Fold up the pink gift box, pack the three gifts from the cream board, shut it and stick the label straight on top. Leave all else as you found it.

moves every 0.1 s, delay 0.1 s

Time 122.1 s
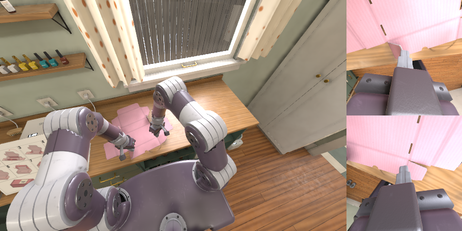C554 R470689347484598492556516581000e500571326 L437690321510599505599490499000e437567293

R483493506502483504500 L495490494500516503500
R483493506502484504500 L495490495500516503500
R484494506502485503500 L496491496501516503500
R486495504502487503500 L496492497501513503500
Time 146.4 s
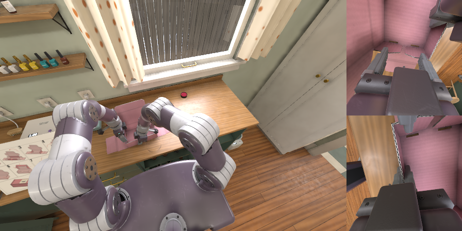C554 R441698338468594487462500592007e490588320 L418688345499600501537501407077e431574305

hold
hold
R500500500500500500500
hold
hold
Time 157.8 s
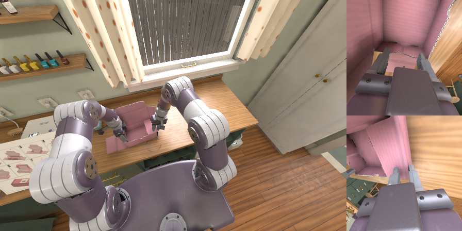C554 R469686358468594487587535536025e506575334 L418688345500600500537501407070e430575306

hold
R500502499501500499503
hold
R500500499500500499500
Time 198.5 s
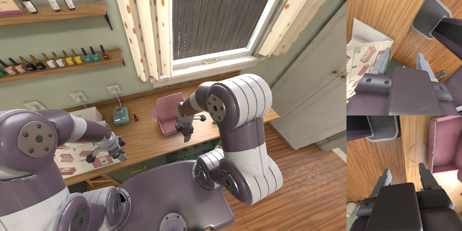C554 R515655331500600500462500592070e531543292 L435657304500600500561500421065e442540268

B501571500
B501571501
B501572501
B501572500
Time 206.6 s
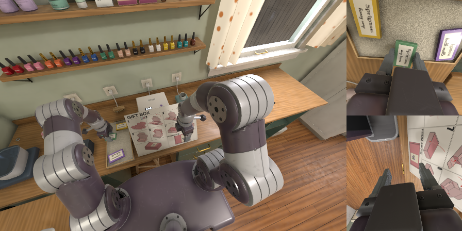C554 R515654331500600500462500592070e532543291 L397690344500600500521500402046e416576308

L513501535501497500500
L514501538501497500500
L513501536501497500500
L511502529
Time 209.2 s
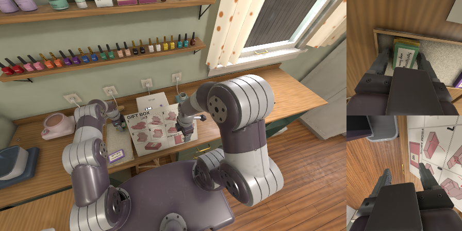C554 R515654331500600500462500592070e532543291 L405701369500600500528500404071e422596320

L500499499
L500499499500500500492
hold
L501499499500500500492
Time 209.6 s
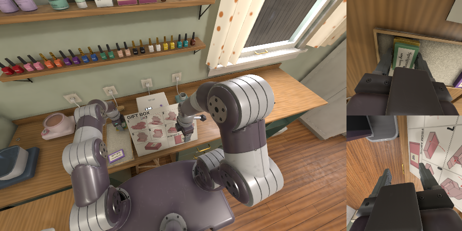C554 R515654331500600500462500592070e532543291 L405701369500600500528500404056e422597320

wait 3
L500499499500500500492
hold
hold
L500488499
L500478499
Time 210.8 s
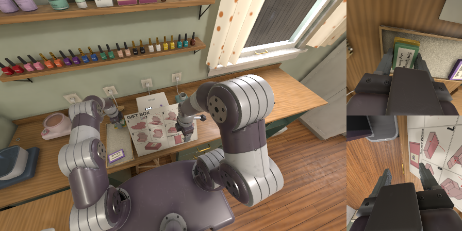C554 R515654331500600500462500592070e532543291 L405692369500600500528500404053e423589318

hold
L500499500
L501499498
L501499489500499500500
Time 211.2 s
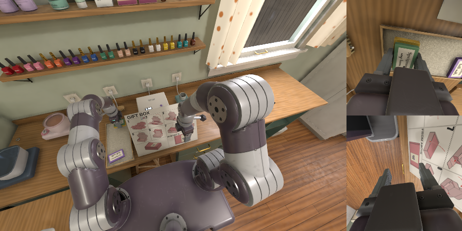C555 R515654331500600500462500592070e532543291 L405691369500600500528500404053e423588318

L502499478500497500500
L503500468500496500500
L504500461500496500500
L504501458499496500500
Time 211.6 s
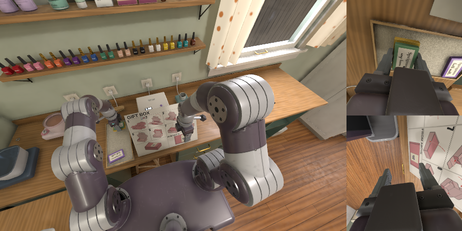C555 R515654331500600500462500592070e532543291 L405691360500600501531501405053e423582315

L504501458499495500500
L504501459499495500500
L503501458499495500500
L503501457499495500500
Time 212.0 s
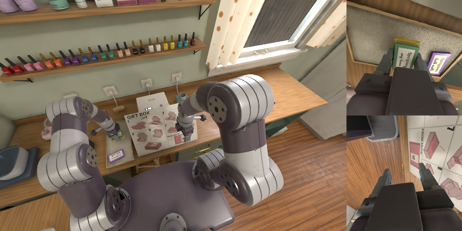C554 R515654331500600500462500592070e532543291 L407692343500600501538501408053e422574308

L504501458499496500500
L504501458499496500500
L504501461500496500500
L503502468500496500500
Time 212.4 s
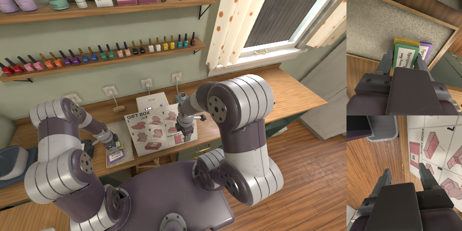C554 R515654331500600500462500592070e532543291 L409692324500600500544501410053e421569302

L502504477499497500500
L501507488
L501510495
L500510499
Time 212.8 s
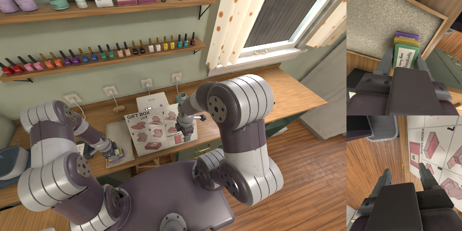C554 R515654331500600500462500592070e532543292 L409694314500600500548500412053e419569299

L500507500
L501504499
hold
hold
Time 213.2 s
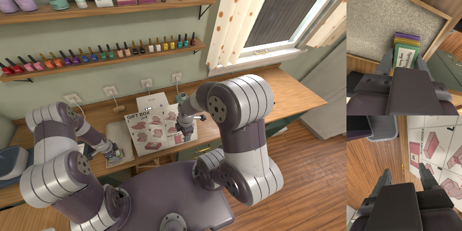C554 R515654331500600500462500592070e532543292 L409698314500600500548500412053e418572300

hold
L500499500
hold
hold
hold
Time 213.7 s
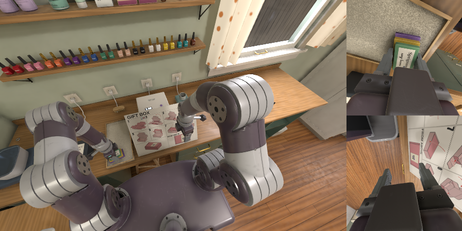C554 R515654331500600500462500592070e532543291 L409697314500600500548500412053e418572300

L500500499500500500520
hold
hold
hold
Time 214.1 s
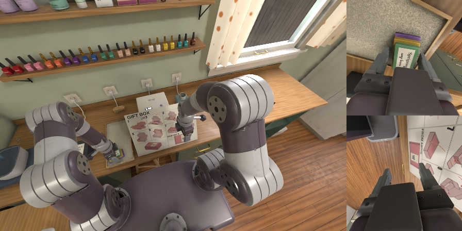C554 R515654331500600500462500592070e532543291 L409698314500600500548500412073e418572300

hold
L501504499
L501510499
L501510499
hold
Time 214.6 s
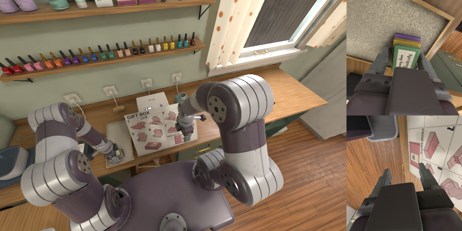C554 R515654331500600500462500592070e532543291 L409700314500600500548500412073e417574301

hold
hold
L501499499501500500492
hold
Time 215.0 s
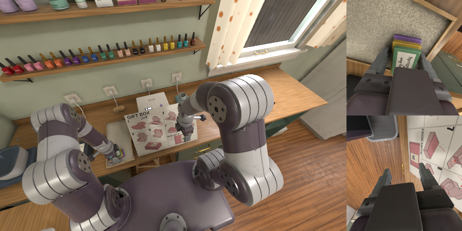C554 R515654331500600500462500592070e532543291 L410701314500600500548500412073e417575301

L500499499500500500492
hold
L500499499500500500492
hold
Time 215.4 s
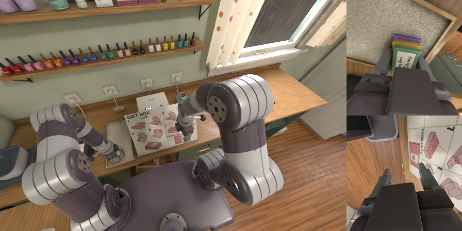C554 R515654331500600500462500592070e532543291 L409701314500600500548500412060e417575301

L501499499500500500492
hold
hold
hold
L500490499
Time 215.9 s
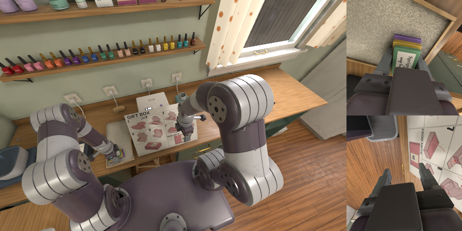C554 R515654331500600500462500592070e532543291 L410701314500600500548500412055e417575301

L500479499
L501469499
L502462499
L503458498
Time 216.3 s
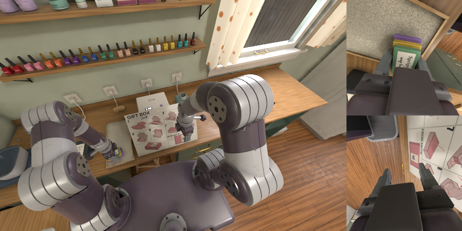C554 R515654331500600500462500592070e532543291 L410691314500600500548500412055e420564296

L506457497
L512458495
L519461492499501500500
L528466489500502500500
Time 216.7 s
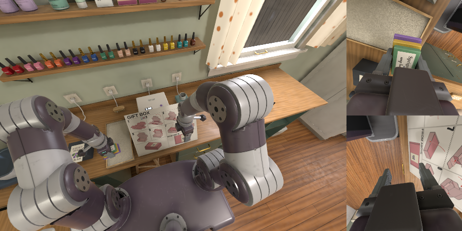C554 R515654331500600500462500592070e532543291 L412675313500600501548501412055e426553288

L535470486500503499500
L536475485
L534479486499502499500
L528483489499502499500
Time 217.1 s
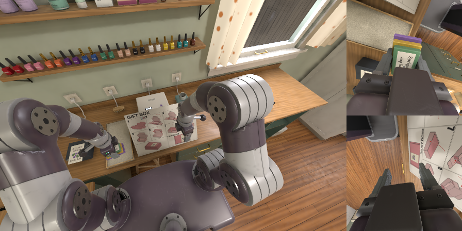C554 R515654331500600500462500592070e531543292 L425662308499600501545501411055e437543276

L521488492499502499500e510490489
L511494495
L504498498500500499500
hold
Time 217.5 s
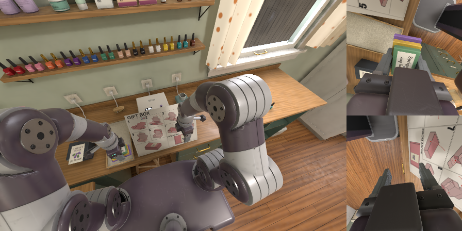C554 R515656331500600500462500592070e531544293 L434658304499600500543500410055e442540270

hold
hold
B500497500
B500491500
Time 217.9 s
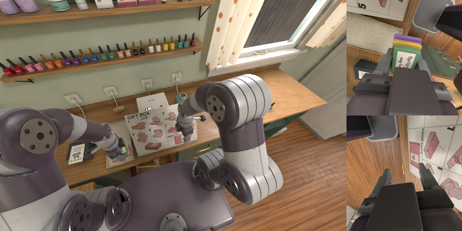C554 R515655331500600500462500592070e531544292 L435658304500600500543500410055e443540270

B500484500
L503498501 B500478500
B500472500
B500465500
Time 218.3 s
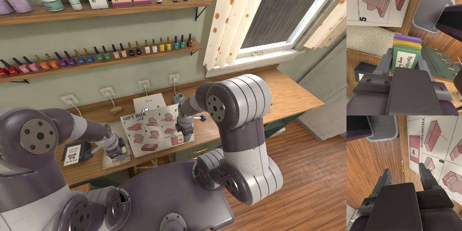C554 R515655331500600500462500592070e530544292 L435657304500600500543500410055e442540269

B500460500
B500455500
B500450500
B500445499
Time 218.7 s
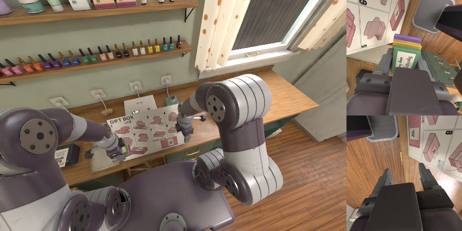C554 R515655331500600500462500592070e529544292 L435657304500600500543500410055e441540269

B500442499
B500438500
B500435500
B500432500
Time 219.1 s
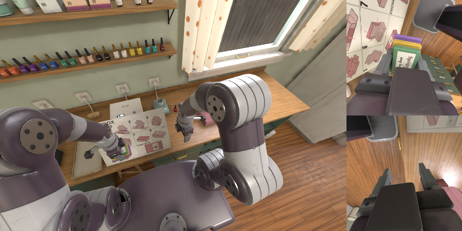C554 R515655331500600500462500592070e528544291 L435657304500600500543500410055e439540269

B500430500
B500428500
B500428499
B500428499
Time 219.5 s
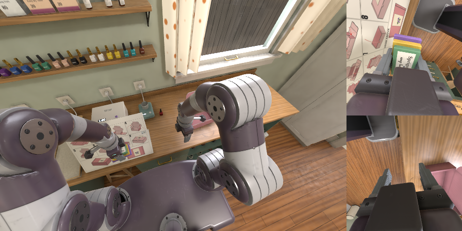C554 R515655331500600500462500592070e527544291 L435657304500600500543500410055e439540268

B500430500
B500430500
B500432500
B500433500
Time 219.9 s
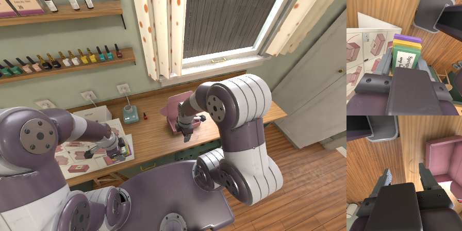C554 R515656331500600500462500592070e527544291 L434657304500600500543500410055e439540268

B500436500
B500440500
B500444499
B500448499
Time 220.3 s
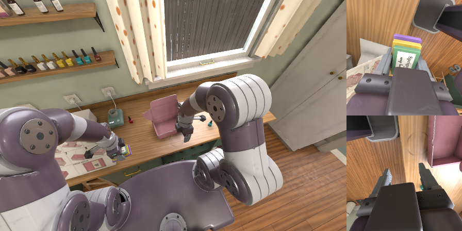C554 R515656331500600500462500592070e527544291 L434657304500600500543500410055e439540268

B500453500
B500458500
B500464500
B500469500
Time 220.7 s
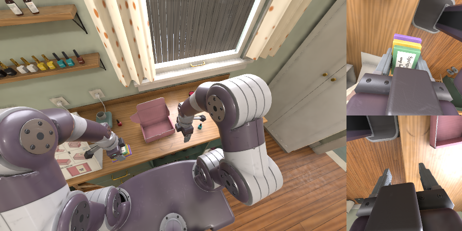C554 R515656331500600500462500592070e528544291 L434657304500600500543500410055e440540269

B500476500
B500482500
B500489500
B500495500
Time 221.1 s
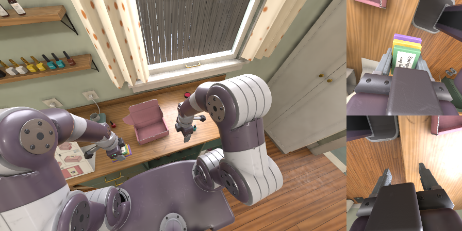C554 R514656331500600500462500592070e530544292 L434657304500600500543500410055e441540269

hold
hold
hold
hold
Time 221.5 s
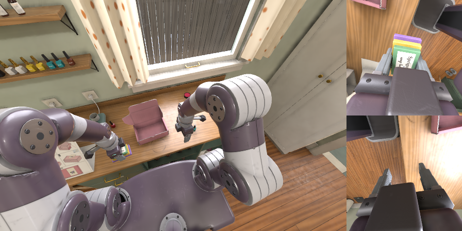C554 R515655331500600500462500592070e532544292 L435657304500600500543500410055e443540270

hold
R498502505500500501500 L504502507
R495505511499500502500 L506506516
R492508518498500503500e493503525 L509509525500501500500e500504510
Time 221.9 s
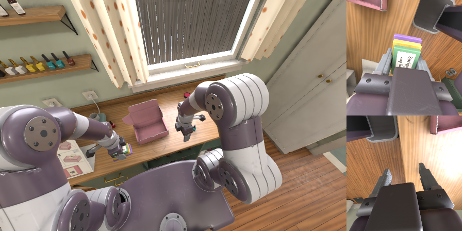C554 R514656333499600500462500592070e531544294 L435658307500600500543500410055e442540272

R490510523498500505500 L511512531
R489511526499500506500 L514514537
R487512529499500506500e498507513 L516515541501501499500e505515541
R486513530498500506500e493515534 L517516542501502499500e502507523
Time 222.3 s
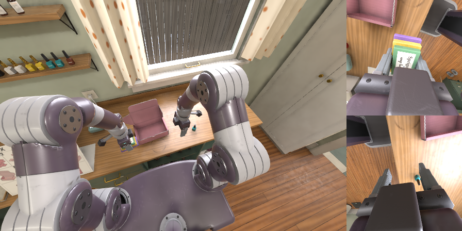C554 R509660343492600496462500592070e528547305 L441664321499600499542499409055e444546282

R486514530497500506500e495505524 L516516542e508521534
R486515530498500506500e495519533 L517517542501501500500e504511521
R485515529498500507500e497510518 L519517539e510522531
R483516526498500508500e496523528 L520516534501501500500e506511518
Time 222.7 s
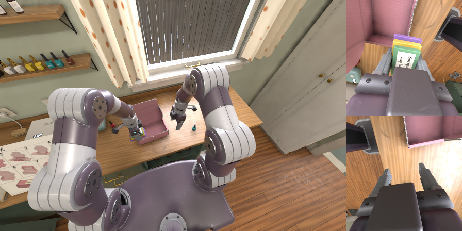C555 R503666357483598492462501592070e525554319 L448671339500600500540500408055e447555297

R482517524497500508500 L521515530e512523523
R483518522497500508500 L522515528501501499500e512524521
R483517522498501509500 L521514525e512522519
R485513517499501507500 L517511519501501500500
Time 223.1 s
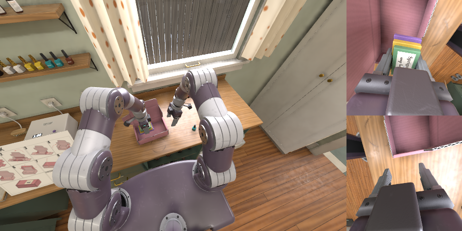C555 R495674367472595487461501592070e523565331 L457678352500600499539500408055e453564308

R489509512499500505500 L513508514
R493504505500500503500 L507503507
hold
R499498499
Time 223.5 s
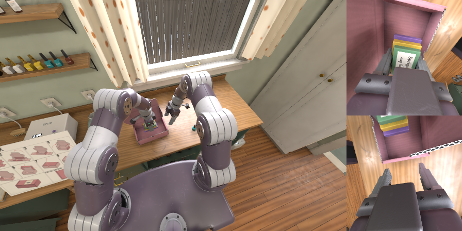C555 R491678372466593485461501592070e522572336 L462682357499600500538500408055e456570312

hold
L500499499
hold
R498503498 L500502499
